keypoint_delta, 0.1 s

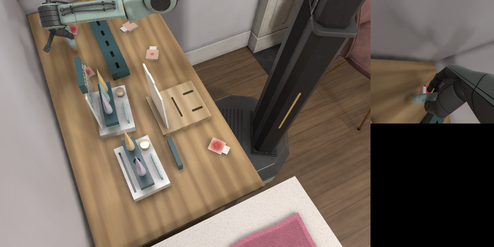R -465 834 865, 23 89 39, -83 -3 56, 23, tips 20 35 149, 31 78 150, 8 77 150, -13 49 80. Base. Camera 934, 0 88 48, 100 0 0

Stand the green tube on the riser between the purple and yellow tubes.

R500500500494500504506500496t500504500i500495500m500495500r500500500 B500500500
